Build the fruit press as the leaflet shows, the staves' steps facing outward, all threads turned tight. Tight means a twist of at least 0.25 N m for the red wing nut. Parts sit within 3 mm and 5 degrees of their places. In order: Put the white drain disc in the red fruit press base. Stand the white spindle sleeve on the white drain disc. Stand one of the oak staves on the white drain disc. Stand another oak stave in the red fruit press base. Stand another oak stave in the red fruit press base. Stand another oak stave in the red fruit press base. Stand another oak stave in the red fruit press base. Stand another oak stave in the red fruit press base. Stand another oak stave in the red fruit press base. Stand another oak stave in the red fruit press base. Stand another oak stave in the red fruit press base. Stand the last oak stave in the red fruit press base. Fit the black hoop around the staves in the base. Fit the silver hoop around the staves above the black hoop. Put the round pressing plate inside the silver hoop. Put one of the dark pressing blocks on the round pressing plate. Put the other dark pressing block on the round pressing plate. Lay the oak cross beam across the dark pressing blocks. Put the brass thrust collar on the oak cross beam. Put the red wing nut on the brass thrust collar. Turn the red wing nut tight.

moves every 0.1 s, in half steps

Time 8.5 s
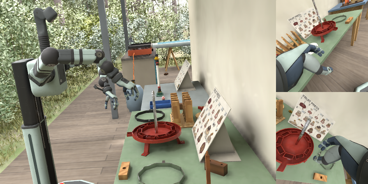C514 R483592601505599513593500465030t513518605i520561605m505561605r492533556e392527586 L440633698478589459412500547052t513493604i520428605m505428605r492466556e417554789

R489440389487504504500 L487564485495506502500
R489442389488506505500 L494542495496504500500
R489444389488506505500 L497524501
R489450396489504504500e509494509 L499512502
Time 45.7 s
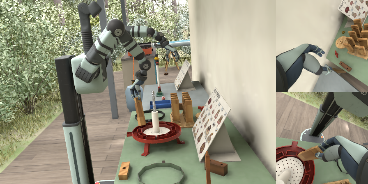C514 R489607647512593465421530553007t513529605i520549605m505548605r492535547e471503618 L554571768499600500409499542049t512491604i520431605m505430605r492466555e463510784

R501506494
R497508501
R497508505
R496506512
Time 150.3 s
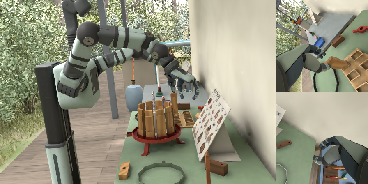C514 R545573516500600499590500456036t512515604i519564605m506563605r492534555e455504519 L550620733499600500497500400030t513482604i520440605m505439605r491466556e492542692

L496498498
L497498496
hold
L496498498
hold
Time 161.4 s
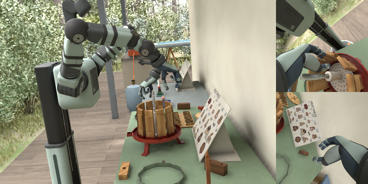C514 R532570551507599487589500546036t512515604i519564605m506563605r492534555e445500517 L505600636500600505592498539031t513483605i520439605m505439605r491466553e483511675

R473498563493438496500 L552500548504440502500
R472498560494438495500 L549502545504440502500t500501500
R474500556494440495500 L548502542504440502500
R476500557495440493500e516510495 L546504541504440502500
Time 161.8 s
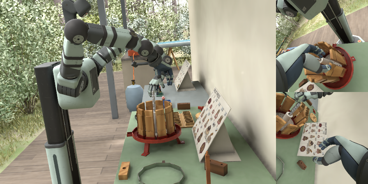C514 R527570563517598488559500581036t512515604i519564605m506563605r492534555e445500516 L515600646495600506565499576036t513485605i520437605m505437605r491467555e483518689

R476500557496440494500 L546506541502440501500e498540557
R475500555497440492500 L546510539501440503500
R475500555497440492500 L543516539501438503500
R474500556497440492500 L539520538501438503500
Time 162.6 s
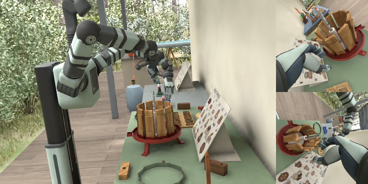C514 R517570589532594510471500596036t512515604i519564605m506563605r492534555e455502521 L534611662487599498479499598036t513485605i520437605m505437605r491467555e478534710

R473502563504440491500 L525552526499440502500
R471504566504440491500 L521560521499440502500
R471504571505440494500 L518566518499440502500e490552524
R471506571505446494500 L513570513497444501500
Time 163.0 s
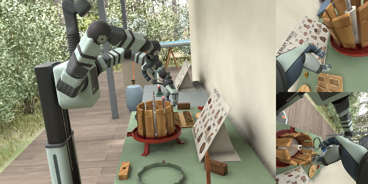C514 R512571603530592525436500577036t512515604i519564605m506563605r492534555e464503529 L539623666487599492442499582036t513485605i520437605m505437605r491467555e475544717

R474508565504454496500 L509572509497448501500
R478508552504466497500 L504564506498458499500
R483510534503478499500 L499552502498470499500
R488508519503488499500 L496534498500480500500
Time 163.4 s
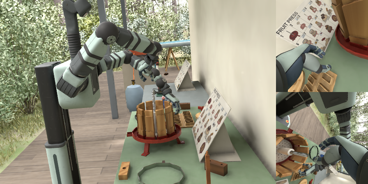C514 R507573616523591535417500556036t512515604i519564605m506563605r492534555e470505538 L540638667489598485419500558036t513485605i520437605m505437605r491467555e474552719

R495506506 L497522496501488498500
R496502500501498498500 L497510496
R496500498 L496502498500500500500
R496500498500500500500
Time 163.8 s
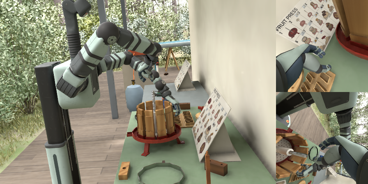C514 R507574617523590536416500555036t512515604i519564605m506563605r492534555e471506539 L540640667490598485417500555036t513485605i520437605m505437605r491467555e474554719

L498498499
hold
R499498497
L498498495
L498496495
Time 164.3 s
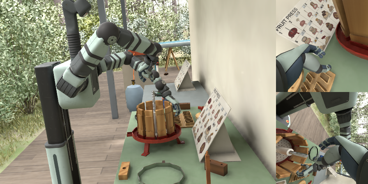C514 R507574617523590536416500555036t512515604i519564605m506563605r492534555e471506539 L540640667490598485417500555036t513485605i520437605m505437605r491467555e475554719

hold
L499498497
hold
hold
B501501503
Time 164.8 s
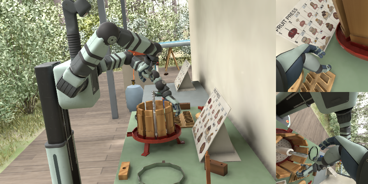C514 R507574617523590536416500555036t512515604i519564605m506563605r492534555e471506539 L541640667490598485417500555036t513485605i520437605m505437605r491467555e475554718

B503507512
B507514526
B511522540
B514529552
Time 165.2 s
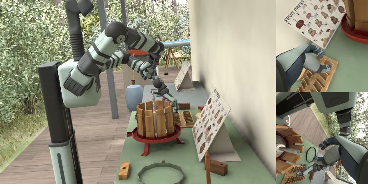C514 R510574632520590538412500547036t512515604i519564605m506563605r492534555e479506549 L539640685492598485412500547036t513485605i520437605m505437605r491467555e470554728

B516535561
B517539568
B518541572
B518541573
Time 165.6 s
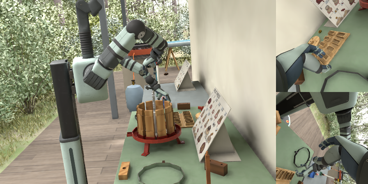C514 R511574671511590541404500527036t512515604i519564605m506563605r492534555e497506582 L528640729495598483404500528036t513485605i520437605m505437605r491467555e453554755

B518539571
B516536566
B514532558
B512526546
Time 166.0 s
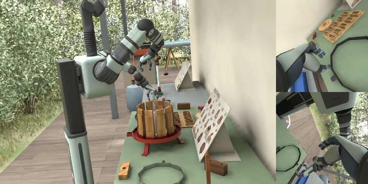C514 R504574706503591542400500509036t512515604i519564605m506563605r492534555e508506616 L510640765498598482400500509036t513485605i520437605m505437605r491467555e430554778

B509519534
B506511520
hold
hold
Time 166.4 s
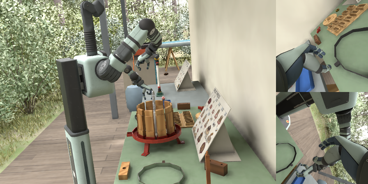C514 R502574714501590543400500504036t512515604i519564605m506563605r492534555e511506628 L505640774499598482400500504036t513485605i520437605m505437605r491467555e422554784

hold
hold
hold
hold
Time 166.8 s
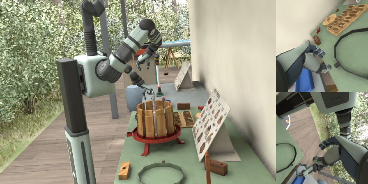C514 R502574714501590543400500504036t512515604i519564605m506563605r492534555e511506629 L505640774499598482400500504036t513485605i520437605m505437605r491467555e422554784

hold
hold
hold
hold
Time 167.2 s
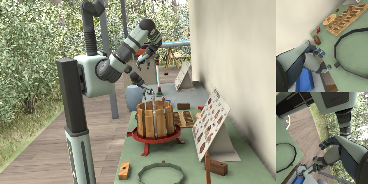C514 R502574714501590543400500504036t512515604i519564605m506563605r492534555e511506629 L505640774499598482400500504036t513485605i520437605m505437605r491467555e422554784

R499510497 L498500495
R499528497 L500506491
R498556495 L501534489
R499580493 L501564489501500498500
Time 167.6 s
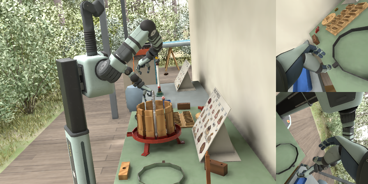C514 R502583713501590543400500504036t512515604i519564605m506563605r492534555e512507630 L505645772499598482400500504036t513485605i520437605m505437605r491467555e423555784

R501602494 L499568493
R501616494 L499554497
R499622493 L498536499
R499620493500502500500e529566539 L497522496
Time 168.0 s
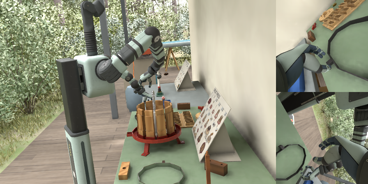C514 R502608713501591542400500504036t512515604i519564605m506563605r492534555e517516639 L505656772500598482400501504036t513485605i520437605m505437605r491467555e428562783

R499620493e529574539 L499508497
R499620493e525580539
R499620493e521586539 L499498497
R499620493e516590535
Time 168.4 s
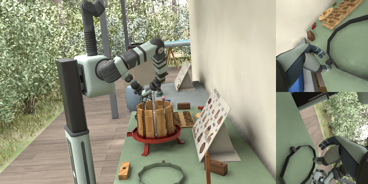C514 R502635711501591542400499504036t512515604i519564605m506563605r492534555e522533647 L505657772500598482400501504036t513485605i520437605m505437605r491467555e428563783

R500612496e511592532
R499600497e507588521
R499578497
R500554496
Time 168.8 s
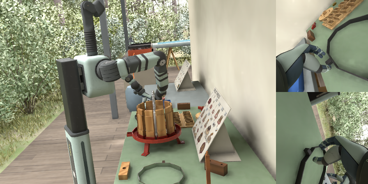C514 R502655711501591542400499504036t512515604i519564605m506563605r492534555e524551652 L505657772500598482400501504036t513485605i520437605m505437605r491467555e428563783

R500534496
R499520497
L499498497
hold
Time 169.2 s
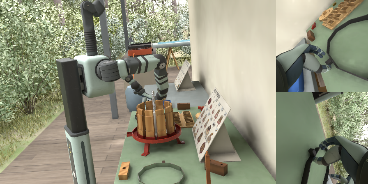C514 R502659711502591542400500504036t512515604i519564605m506563605r492534555e523556653 L505657772500598482400501504036t513485605i520437605m505437605r491467555e428563783

hold
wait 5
R502498496
hold
R499500497
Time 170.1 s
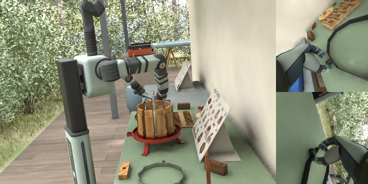C514 R502659711502591542400500504036t512515604i519564605m506563605r492534555e523556653 L505657772500598482400501504036t513485605i520437605m505437605r491467555e428563783

hold
R498502499498500499500t500502500i501498500m500498500 L499500497t500497500i500502500m500501500
R498514499t500506500i501495500m500495500 L499512497t500494500i500505500m500505500
R497526501i500495500 L499524497
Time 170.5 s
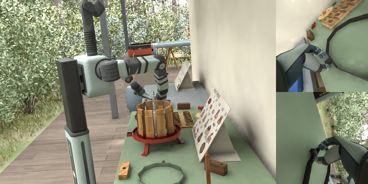C514 R502661711502591541400500504029t512518604i520561605m506560605r492534555e523557654 L505659772500598482400501504029t513481605i520440605m505439605r491467555e428564782

R499532502t500505500i500495500m500495500 L499528497501502498500t500495500i500505500m500504500
R500528500t500504500i500495500m500495500 L499526497t500495500i500505500m500504500
R499516497t500504500i500495500m500495500 L499514497t500495500i500505500m500504500
Rt500504500i500495500m500495500 Lt500496500i500505500m500504500
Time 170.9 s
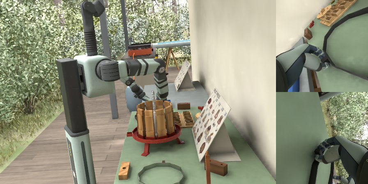C514 R502666712502591542400500504019t513523605i520555606m506554605r492534555e522562655 L506664772500598483400501505018t513475605i520445605m505444605r491467555e430567781

Rt500504500i500495500m500495500 Lt500495500i500505500m500504500
Rt500504500i500494500m500495500 Lt500495500i500505500m500504500
Rt500505500i500494500m500495500 Lt500495500i500501500m500505500
Rt500500499i500493500m500499500 Lt500500499m500505500
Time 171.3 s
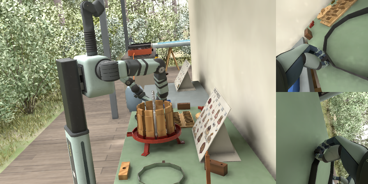C514 R501666712501591542400500504012t513526605i520551606m506550606r492534555e522562655 L506663772501598483400502505012t513472605i520448606m505448605r491467555e430567781

Rt500500499i500493499 Lt500494498i499505499m500502499
Rt500507498i499495498m499496498 Lt501483494i498510497m500506497r500499499
Rt502520494i498492496m499491496r500500498 Lt503472488i498514495m500511494r500500497
Rt503529488i497487494m499487493
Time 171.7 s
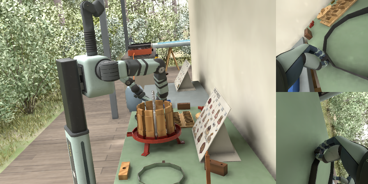C514 R501666712502591542400500504009t513527604i520549606m505549605r492534555e522562655 L505664772500598483400501505009t513471604i520450606m506449605r491466554e430567781

Rt504530486i497485493m499485492r500500497 Lt502479492i498511496m499508496r500500498
Lt502478491i498512496m498509496r500500498
Rr500500498 Lt502479492i498511496m499508496r500500498
Rt504528487r500500498 Lr500500498
R501498498r500500498 L501496498r500499498
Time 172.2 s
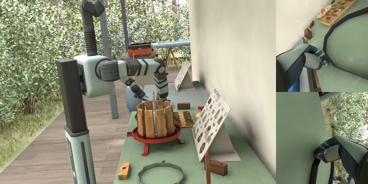C514 R502666711502591542400500504008t512528604i518549605m504549605r492534551e522562655 L505664772501598483400501505009t513471605i520450606m505449605r491466550e430567781

R498482499500502500500 L501480498
R496460500500504500500t504526489i499486495m500487494r500500498 L501458498500502500500
R488430501500506500500t503522492i499488496m501488495 L500430500500506500500t502478490i498512495r500499498e482462509
R479406501500510500500t503522491r500501498 L498408499500510500500m499509495e475452510
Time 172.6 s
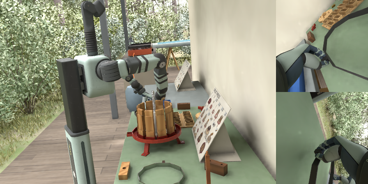C514 R500656712503591541400500508008t512528604i520549606m505549606r492534549e523554654 L506653772500598483400501508009t513470604i520449606m506449605r491465548e428562783

R471394504500514500500t503525489i498487494m500487493 L499394502500512500500t503476489i498513495m499510495
R465394507500514500500t503528487i498486493m498486492 L498392504500514500500t503473487i497515494m499512494r500499499
R460396509500516500500t503529486i497485493m498485492r500501499e489420477 L496394504500518500500t503472487
R456396512502518501500 L496394504500520500500
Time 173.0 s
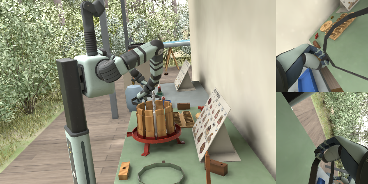C514 R493633714508591540402500520008t512528604i519548605m504549605r492536547e522535649 L505630773498598483402502520008t513470604i519449606m506449605r491464547e421550784

R455394513502518501500 L495394506499520502500i498516494
R453394514500520500500 L493394505499520502500
R449396517500520500500 L489396504500520500500
R448398519500520500500 L489396504500520500500e493460492
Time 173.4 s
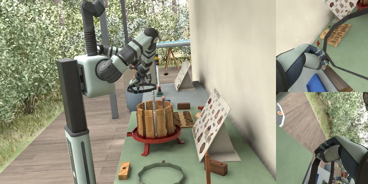C514 R484613718513591539405500532008t511528604i518549605m503549605r492536547e515518645 L504611775496598483405502532008t513470604i520449606m506449605r491464547e418539783

R449398521500520500500 L487396504502518501500e496460489
R449398521500518500500 L487396504502518501500
R449398521502518501500 L485396504500518500500
R452398521502516501500e451450482 L482398504500518500500
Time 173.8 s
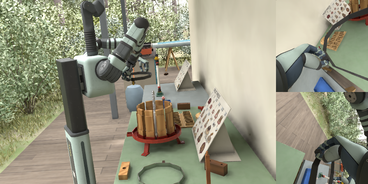C514 R474591723519591537411500545008t511528604i518549605m503549605r492536547e503503642 L500589777494599484411502545008t513470604i520449606m506449605r491464547e416530780

R455404518500514500500e454460484 L480404504499514502500
R461414516500512500500 L480412504499512502500
R470434512500508500500 L483434503500508500500
R480456508500506500500 L487454503502504501500
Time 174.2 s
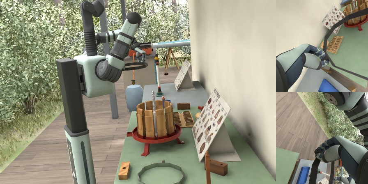C514 R465572727522591535415500553008t511528604i518549605m503549605r492536547e494495638 L496570778492599485415502553008t513470604i520449606m506449605r491464547e416521776

R488478505 L490476502502502501500
R493490501 L496490500500502500500
L497498496
hold
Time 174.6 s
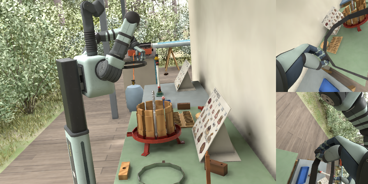C514 R464570728522591535416500554008t511528604i518549605m503549605r492536547e492494638 L495568779492598485416501554008t513470604i520449606m506449605r491464547e416519775

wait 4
L497498496
hold
R499498497 Lt504473486i497516493
hold
hold
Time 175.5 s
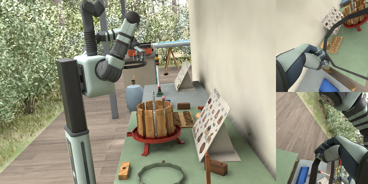C514 R463570728522591535416500554008t511528604i518549605m503549605r492536547e492494638 L495568779492598485415501553008t514470604i521450606m506449605r491464547e416519775

B500500498
B499498492
Rm501484491 B497496483
B496495473
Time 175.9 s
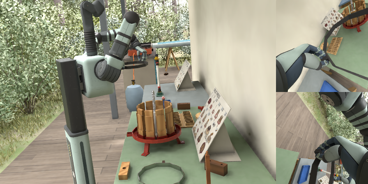C514 R466570726523591534417500556008t511528604i518549605m503549605r492536547e492494635 L499568775491598485417501556008t514470604i521450606m506449605r491464547e419519774

B495493465
L497496492 B494491456
B493490449
B492489442
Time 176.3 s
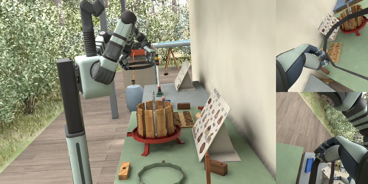C514 R474570713528591530426500567008t512528604i518549605m504549605r492536547e488494621 L514568757489598486426501567008t514470604i521450606m506449605r491464547e433519768

B491487436
B490486430
Rt503528487 B489485426
B488484422
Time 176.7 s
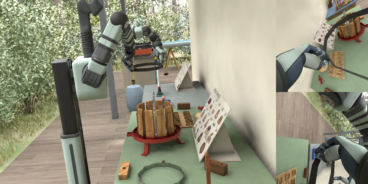C514 R484570692534591524442500582008t511528604i518549605m504548605r492536547e478494600 L532568727487598489442501582008t514470604i521450606m506449605r491464547e454519756

B488484420
B488484419
B488484419
B488484420
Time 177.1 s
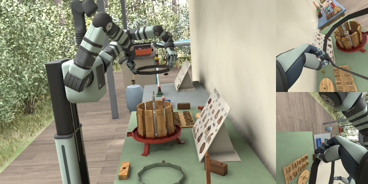C514 R489570666539591515464500593008t511528604i518549605m504548605r492536547e461494579 L544568688484598493464501593008t514470604i521450606m506449605r491464547e476519735

B488485421
B488485424
B489486428
B490487433
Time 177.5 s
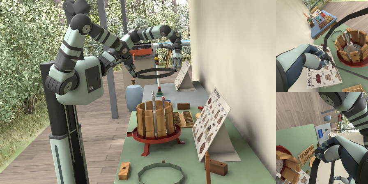C514 R487570642541591506486500599008t511528604i518549605m504548605r492536547e440494563 L546568651483599496486501599008t514470604i521450606m506449605r491464547e491519712

B491488439
B492489446
B493491453
B495492460
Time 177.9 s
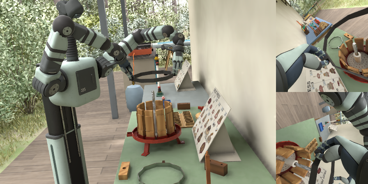C514 R484570627541591500500500600008t511528604i518549605m504548605r492536547e423494555 L543568628483599499500501600008t514470604i521450606m506449605r491464547e498519693

B496493469
B497495478
B498498487
hold
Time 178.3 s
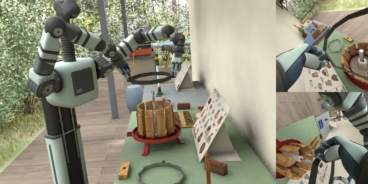C514 R481570620541591497508500600008t511528604i518549605m504548605r492536547e415494553 L541568616483599500508501600008t514470604i521450606m506449605r491464547e500519684

hold
Rt502528487i499486494
hold
hold
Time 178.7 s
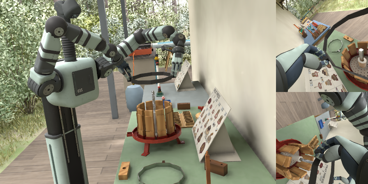C514 R482570620541591497508500600008t511528604i520548605m504548605r492536547e415494553 L541568616483598500507501600008t514470604i521450606m506449605r491464547e500519685

hold
hold
hold
R497504505 L496504507
